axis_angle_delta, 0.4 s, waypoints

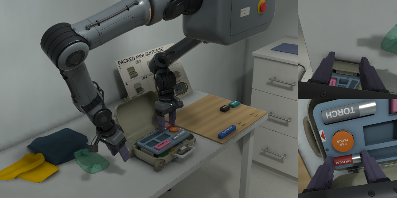R 271 13 84, 0 0 -100, -2 100 0, 56. L 208 329 117, 1 -37 -93, 100 3 0, 50. Base. Camera -732 1076 877, 66 -63 -41, -70 -71 -4

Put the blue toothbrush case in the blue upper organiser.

right position: -0.3 -0.3 1.7; rotation: 0.01 0.00 1.00 1.5; gripper: 5.3
left position: 0.0 0.0 0.0
base: 0.0 0.0 0.0
